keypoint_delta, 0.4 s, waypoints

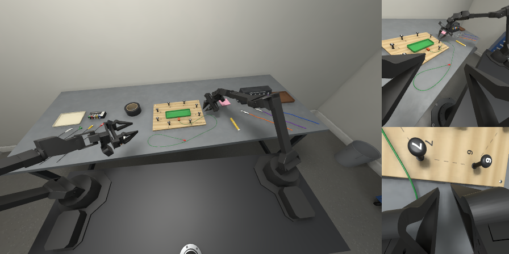R 109 670 735, -43 89 14, -44 -35 83, 20. L -277 472 384, 76 30 58, 62 -7 -78, 66. Camera 1502, 0 77 64, 100 0 0

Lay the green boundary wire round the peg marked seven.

R515477479493496485503504492 L500500500500501499500501499
